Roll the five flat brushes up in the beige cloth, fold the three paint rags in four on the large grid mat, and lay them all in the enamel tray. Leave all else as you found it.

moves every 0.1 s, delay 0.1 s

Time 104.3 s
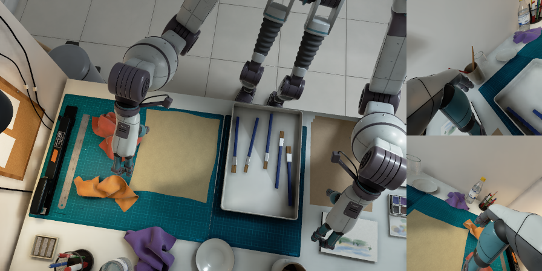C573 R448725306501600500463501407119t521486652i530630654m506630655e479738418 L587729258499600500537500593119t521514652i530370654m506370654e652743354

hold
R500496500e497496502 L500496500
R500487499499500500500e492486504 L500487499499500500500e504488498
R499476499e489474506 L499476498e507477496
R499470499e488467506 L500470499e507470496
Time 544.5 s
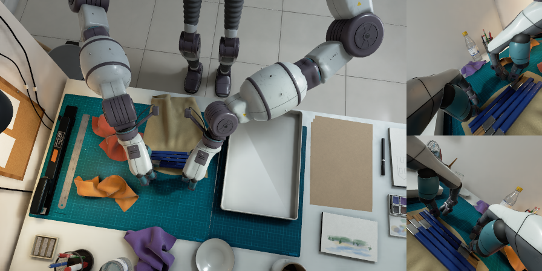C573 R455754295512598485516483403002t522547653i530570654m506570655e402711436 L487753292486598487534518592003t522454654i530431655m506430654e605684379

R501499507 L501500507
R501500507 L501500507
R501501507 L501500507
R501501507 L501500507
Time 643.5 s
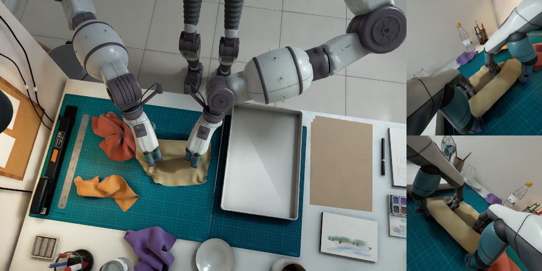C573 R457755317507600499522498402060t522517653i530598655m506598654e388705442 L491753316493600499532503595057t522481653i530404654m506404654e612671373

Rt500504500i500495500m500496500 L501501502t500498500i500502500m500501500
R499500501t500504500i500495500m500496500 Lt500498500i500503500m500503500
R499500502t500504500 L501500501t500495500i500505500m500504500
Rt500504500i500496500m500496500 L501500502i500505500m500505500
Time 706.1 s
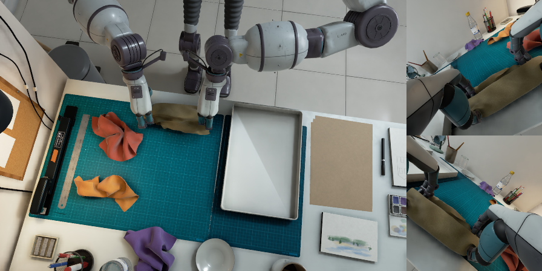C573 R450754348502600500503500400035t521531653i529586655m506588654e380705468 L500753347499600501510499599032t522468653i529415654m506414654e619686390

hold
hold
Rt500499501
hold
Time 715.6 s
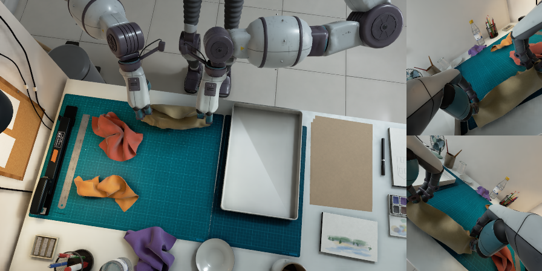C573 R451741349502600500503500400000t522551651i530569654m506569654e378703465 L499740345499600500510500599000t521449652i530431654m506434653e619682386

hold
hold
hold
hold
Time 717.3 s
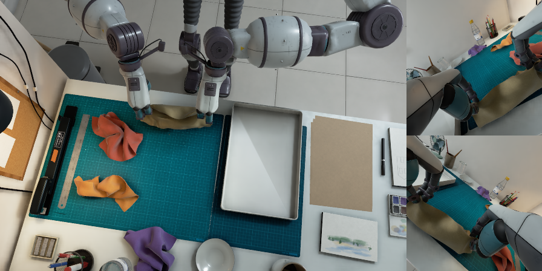C573 R451741349502600500503500400000t522551651i530569654m506569654e378703465 L500740345499600500510500599000t521449652i530431654m506434653e619682386

hold
hold
hold
hold
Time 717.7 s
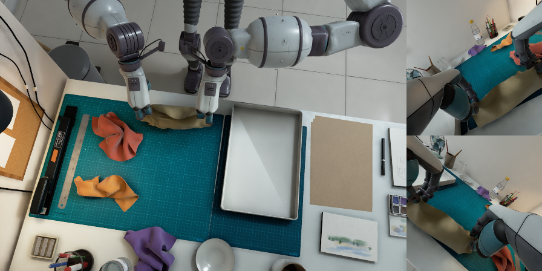C573 R451741349502600500503500400000t521551651i530569654m506569654e378703465 L500740345499600500510500599000t521449652i530431654m506433653e619682386

hold
hold
hold
hold
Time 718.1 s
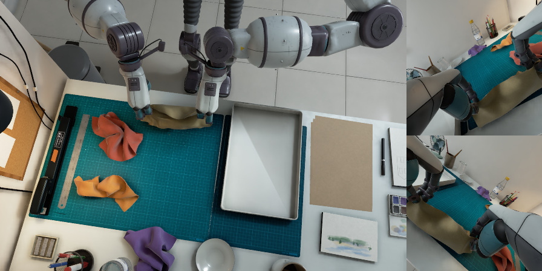C573 R451741349502600500503500400000t521551651i530569654m506569654e378703465 L500740345499600500510500599000t521449652i530431654m506433653e619682386

hold
hold
hold
hold
hold
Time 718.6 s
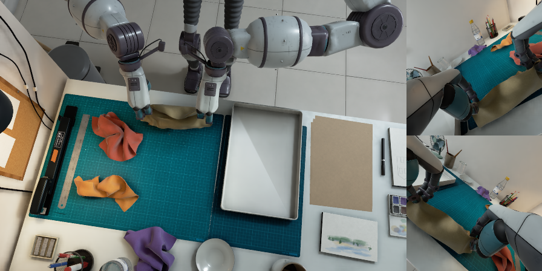C573 R451741349502600500503500400000t521551651i530569654m506569654e378703465 L500740345499600500510500599000t521448652i530431654m506433653e619682386

hold
hold
hold
hold
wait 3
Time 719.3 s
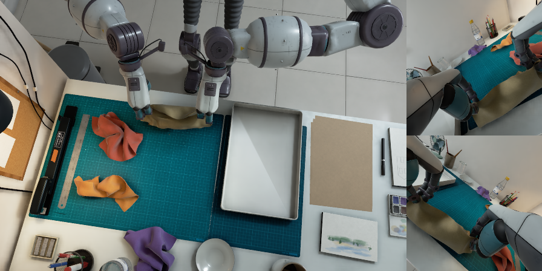C573 R451741349502600500503500400000t521551651i530569654m506569654e378703465 L500740345499600500510500599000t521448652i530431654m506433653e619682386

hold
hold
hold
hold
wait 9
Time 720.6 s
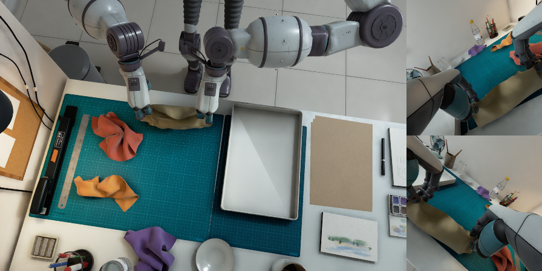C573 R451741349502600500503500400000t521551651i530569654m506569654e378703465 L500740345499600500510500599000t521448652i530431654m506433653e619682386

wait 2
L500504499
L500507498
L500509499
L500509499
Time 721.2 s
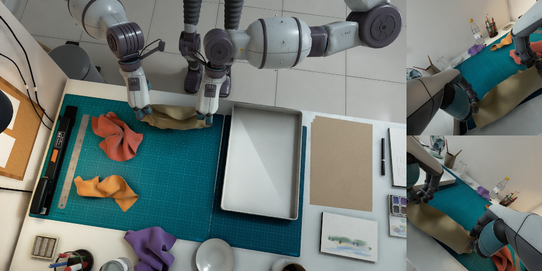C573 R451741349502600500503500400000t521551651i530569654m506569654e378703465 L500742344499600501510500599000t521448652i530431654m506433653e619683386

L500510498
L500509498
L499509498
L499508498
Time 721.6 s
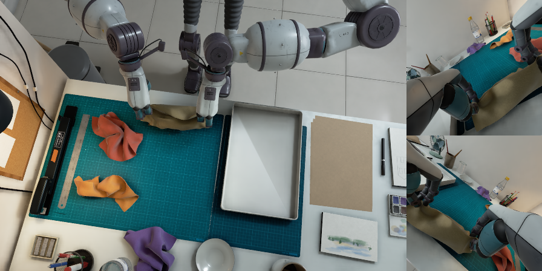C573 R451741349502600500503500400000t521551651i530569654m506569654e378703465 L499746344499600501510500599000t521448652i530431654m506433653e618684387

L500506499t501496499i500505498m501500500
L500503499t501502501i500501500m500497501
Lt500510501i500495500m500492501e501498499
L500501500t500507501i500498500m500496501
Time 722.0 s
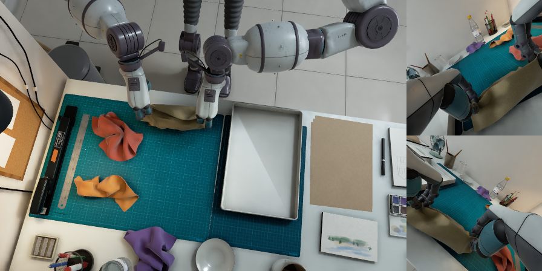C573 R451741349502600500503500400000t521551651i530569654m506569654e378703465 L499748343499600501510500599000t521449652i530431654m506433653e618685388

L500501500t500509501i500495500m500495501
Lt500503501
R500499500 L500498501498501501500t500505500i500495500m500495500
R500498500500500499500 L501494502496503502500t500501500i500498500m500499500
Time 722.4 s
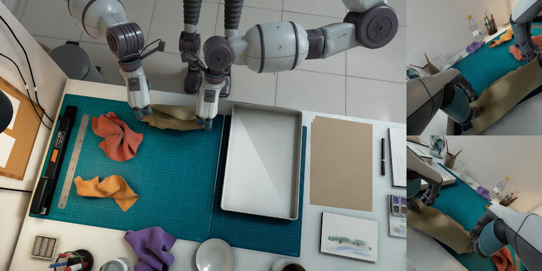C573 R451741349502600500503500400000t521551651i530569654m506569654e378703465 L499749343499600500510500599012t521458653i530426654m506426655e618685388

R500498500500499498500 L501493503495504502500t500504500i500496500m500496500
R500498500500499498500 L501493503495505502500t500502500i500499500m500499500
R499498500500500498500 L500494504496505502500t500505500i500495500m500495500
R499498500500500498500 L501494503496504502500t501502500i500499500m500499500
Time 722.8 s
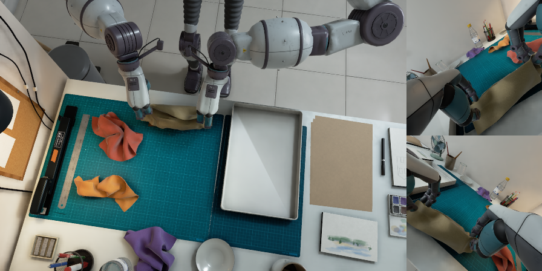C573 R451741349504600500504500400000t521551651i530569654m506569654e377702465 L499746344496600493516507598019t521462653i530422654m506422655e621684389

R500499500500499498500 L501494503495504502500t501504500i500496500m500496500
R500498500500499498500 L501493503495505503500t500502500i500499500m500498500
R499498500500500498500 L499494503494505504500t500505500i500495500m500495500e511495504
R499497500500500498500 L498495504493506504500t500501500i500498500m500499500
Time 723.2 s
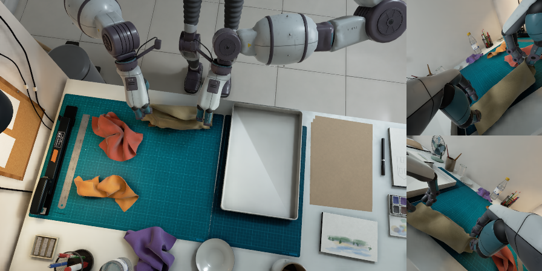C573 R451740349507600500504500400000t521551651i530569654m506569654e377702466 L500743345492599487522514597026t521465653i530419654m506418655e625683391

R499498500500499498500 L497496505493506505500t500504500i500496500m500496500
R499496500500499498500 L497496505493507505500t500501500i500499500m500499500
R499497500500500498500 L498496505493507505500t500505500i500496500m500495500
R500497500500500498500 L498496505492507505500t500502500i500499500m500499500
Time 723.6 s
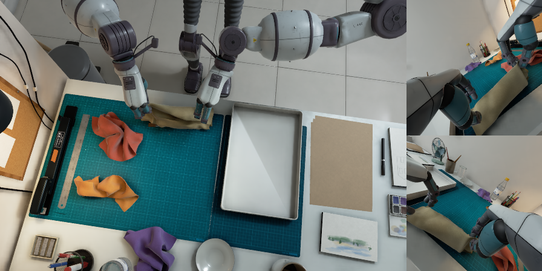C573 R451739349510600500505500400000t521551651i530569654m506569654e375701467 L498741347484596478529526592033t521469653i530415654m506415655e630681394

R500497500500499498500 L497496505492506506500t500505500i500496500m500496500
R499497500500499498500 L497496504493506506500t500501500i500498500m500499500
R498497500500500498500 L497496504493507506500t500504500i500495500m500495500
R499498500500500498500 L497497504493506505500t500507500i500493500m500493500
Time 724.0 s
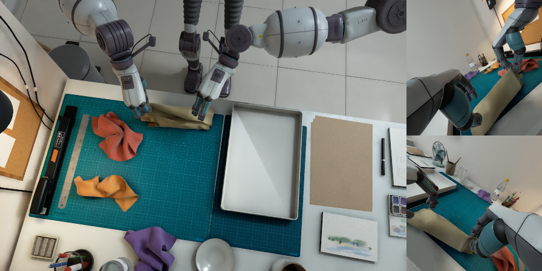C573 R451737349513599500506500400000t521551651i530569654m506569654e374700467 L496739348474592470535538586040t521472653i530412654m506412655e634682399

R500498500 L499499503495504503500t500510500i500491500m500490500
Lt500511500i500490500m500490500
Lt500511500i500489500m500489500
Lt500512500i500489500m500489500
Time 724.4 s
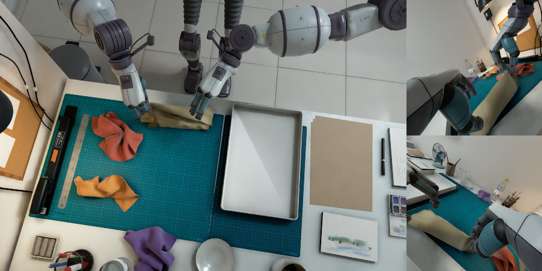C573 R451737349514599500506500400000t521551651i530569654m506569654e374700468 L496738349470589466538544582062t521483653i530401654m506400655e637682402

Lt500510500i500491500m500491500
hold
hold
hold
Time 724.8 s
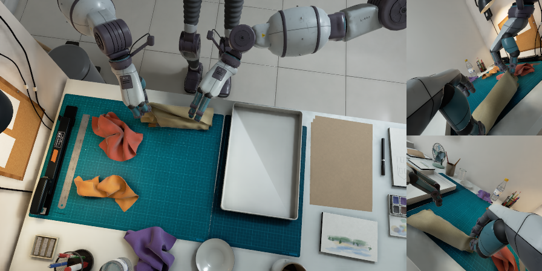C573 R450737349514599500506500400000t521551651i530569654m506569654e374700468 L496738349470589466538544582083t521494653i530390654m506390655e637682402

hold
hold
hold
hold
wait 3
